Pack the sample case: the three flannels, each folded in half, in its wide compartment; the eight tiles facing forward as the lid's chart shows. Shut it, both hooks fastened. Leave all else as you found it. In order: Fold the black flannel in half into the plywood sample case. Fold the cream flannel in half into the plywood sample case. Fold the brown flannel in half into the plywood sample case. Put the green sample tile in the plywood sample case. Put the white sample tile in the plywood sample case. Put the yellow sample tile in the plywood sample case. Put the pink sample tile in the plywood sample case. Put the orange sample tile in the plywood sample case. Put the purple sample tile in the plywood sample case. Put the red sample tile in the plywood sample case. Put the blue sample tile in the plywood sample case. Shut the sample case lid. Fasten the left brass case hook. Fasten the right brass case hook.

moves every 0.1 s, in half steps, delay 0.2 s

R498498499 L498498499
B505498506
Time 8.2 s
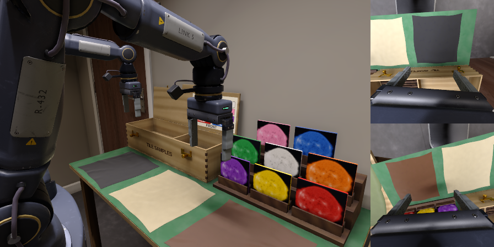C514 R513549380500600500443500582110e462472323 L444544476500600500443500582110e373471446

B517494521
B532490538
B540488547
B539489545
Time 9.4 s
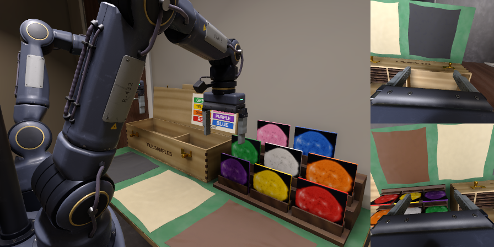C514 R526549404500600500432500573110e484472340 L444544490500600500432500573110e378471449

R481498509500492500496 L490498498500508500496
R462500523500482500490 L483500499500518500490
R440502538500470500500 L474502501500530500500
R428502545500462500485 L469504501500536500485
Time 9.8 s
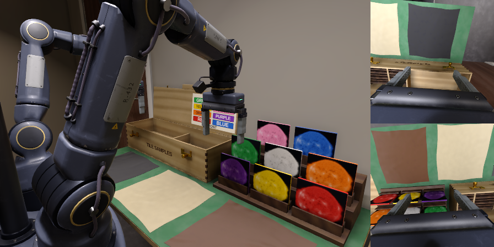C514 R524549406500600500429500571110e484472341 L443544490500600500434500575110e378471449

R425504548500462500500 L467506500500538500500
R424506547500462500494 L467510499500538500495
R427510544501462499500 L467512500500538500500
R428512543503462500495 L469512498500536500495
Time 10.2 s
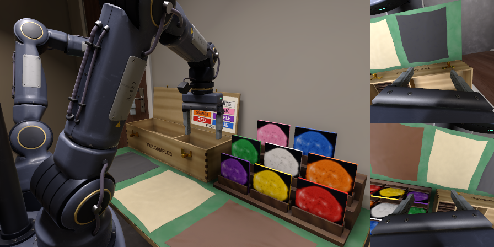C514 R510550415500600499414500551089e483472344 L437546490500600500455500589089e374471448

R430512541501464501500 L472514498500536500500
R430514541500464500495 L472518498500536500495
R435516539500466500500 L472522498500534500500
R437518535500468500495 L473522497500532500495
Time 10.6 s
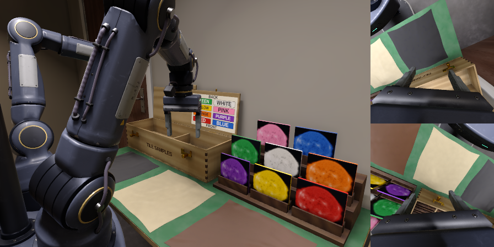C514 R495553424500600500403500526079e483472349 L432549490500600500480500598079e370470446

R437520535501468501500 L473524497501534499500
R439520533501468501496 L473524497500532500496
R440522532500468500500 L473528497500532500500
R444524531500468500496 L476530497500530500496
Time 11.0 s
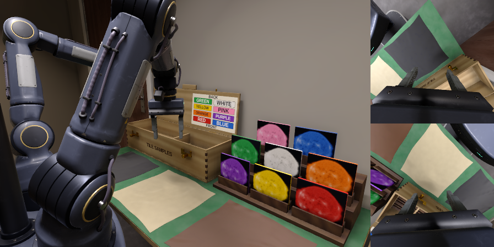C514 R482557432500600500400500503070e483473356 L426554490500600500504500600070e368470445

R446526529501470501500 L478530496500530500500
R445528528501470501496 L478532496500530500496
R448530525501470499500 L478534496501530499500
R448532525501470499496 L478536496500528500496
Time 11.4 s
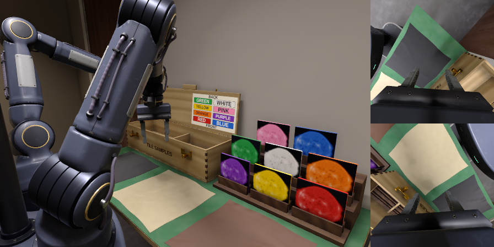C514 R471562439500600500402500481062e483475365 L421560490500600499526501597062e366470444

R448532522500470500500 L479538495500528500500
R451534523501472501497 L482540495500528500497
R455534519501474501500 L482540495500528500500
R455538519500474500497 L482542495500526500496
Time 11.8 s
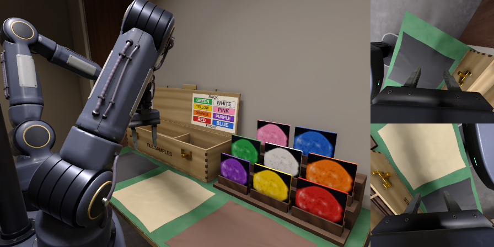C514 R460569444500600500408500460055e482478374 L417568490500600499545500589055e366470445

R456548517500474500500 L482550492500526500500
R459562515500474500497 L483562493501526499500
R462576512503476500500 L485576495503524500500
R464586511503478500500 L486586494501522501497
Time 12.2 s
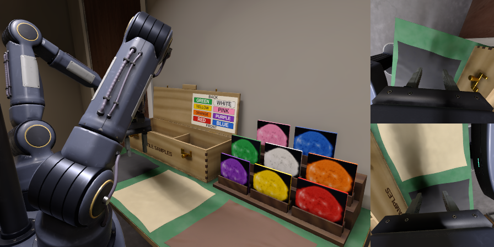C514 R451578448500600500417500444049e480482384 L413578489500600499561501579051e367471447

R471574507500482500500 L489574494500516500500
R481552503500488500500 L492552494500512500500
R492526500 L496524496
R497508497
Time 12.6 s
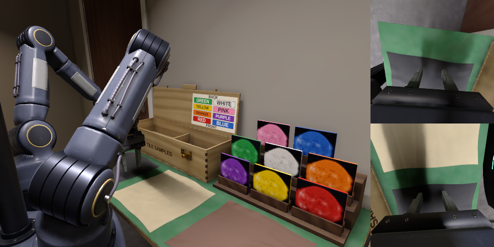C514 R445594451500600499426500433049e477489394 L411594488500600499572500570048e372474455

L500498497
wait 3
L500496497
R500496497
hold
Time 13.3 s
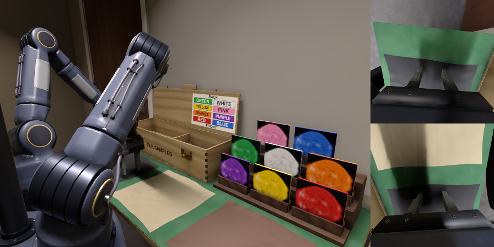C514 R444596451500600500427500432049e477491396 L411596488500600500573500569048e374475457

hold
L500498497
hold
R500502497 L500500497
R500508497 L500506497
R500512497 L500510497
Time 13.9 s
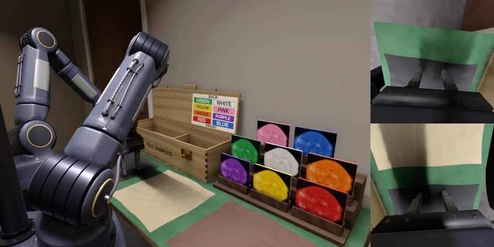C514 R444596451500600500427500432049e477491396 L411596488500600500573500569048e373475457

R500512497 L499512496
R499508499 L497508497
R499506499 L499506499
R499504499
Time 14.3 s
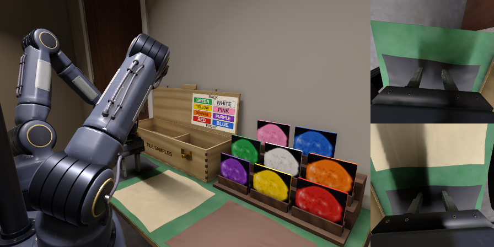C514 R444598451500600500427500432049e477491397 L411598488500600500573501569048e374476458

R500504497 L500502497
L500502497
R500504497500498500497 L500502497
L500502497
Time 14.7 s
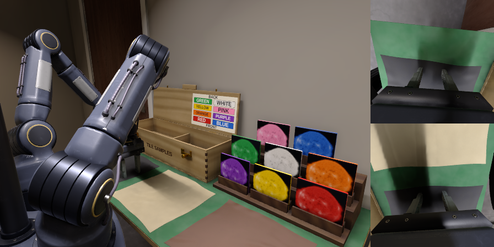C514 R444599451500600500427500432049e477492398 L410599488500600500573500569048e375476459

R500502497500500500500
hold
hold
hold
hold
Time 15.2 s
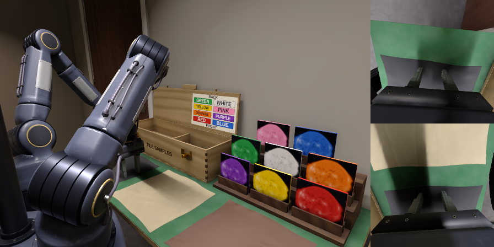C514 R444599451500600500427500432047e477492398 L410599488500600500573500569048e375476459

R500502497500500500491 L500502497500500500490
hold
hold
hold
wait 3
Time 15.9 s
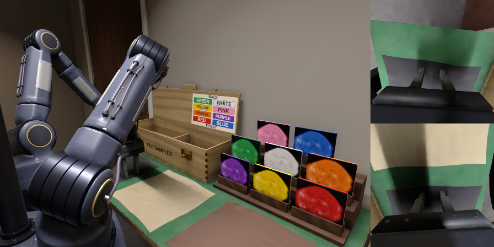C514 R444599451500600500427500432038e477492398 L411599488500600500573500569039e375476459

hold
R500502497500500500490 L500500497500500500490
hold
L500502497
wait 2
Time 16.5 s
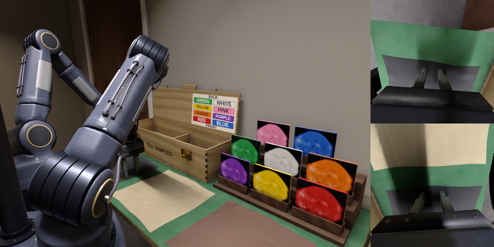C514 R444599451500600500427500432038e477492398 L411599488500600500573500569029e375476459

hold
hold
hold
R500504497500500500490 L500500497499500499490
hold
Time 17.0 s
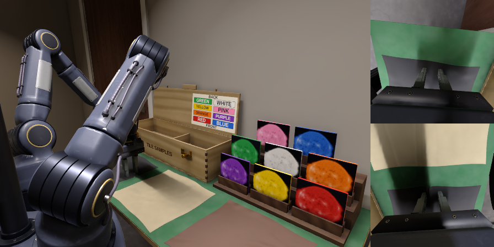C514 R444599451500600500427500432029e477492398 L411599488500600500573500569029e375476459

R502502496 L499502499
hold
hold
hold
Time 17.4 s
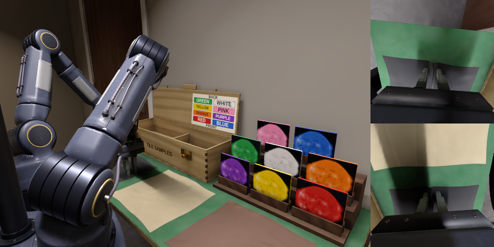C514 R444599451500600500427500432019e477492398 L411599488500600500573500569020e375476459

R500502497500500500491 L500502497501500501490
hold
hold
hold
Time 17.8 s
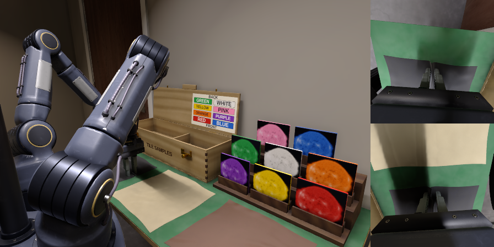C514 R444599451500600500427500432012e477492398 L411599488500600500573500569010e375476459

hold
hold
R500504497500500500495 L500500497499500499495
R500502497500500500495 L500500497499500499495
L499502499500500500495
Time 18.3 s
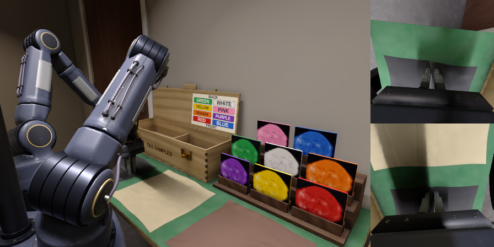C514 R444599451500600500427500432004e477492398 L411599488500600500573500569010e375476459

hold
hold
hold
R500504494
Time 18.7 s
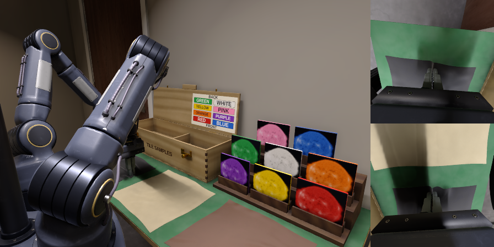C514 R444599451500600500427500431002e477492398 L411599488500600500573500569002e375476459

hold
hold
R500502494
hold
hold
L497500497
hold
R500504494
L500502497
hold
R500502494
hold
hold
R500504494 L499500499
hold
hold
R500502494 L500502497
hold
hold
R502504496
hold
L499500499
hold
R500502494 L500502497
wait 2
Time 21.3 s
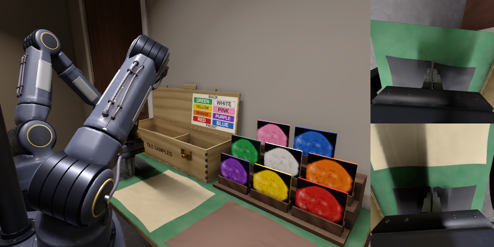C514 R444599451500600500427500431002e477492398 L411599488500600500573500569002e375476459

hold
hold
R502504496 L499500499
hold
hold
R502502496 L500502497
hold
hold
hold
R502504496
L499500499
hold
R502502496 L500502497
hold
hold
hold
L499500499
hold
R500504494
L500502497
R502502496
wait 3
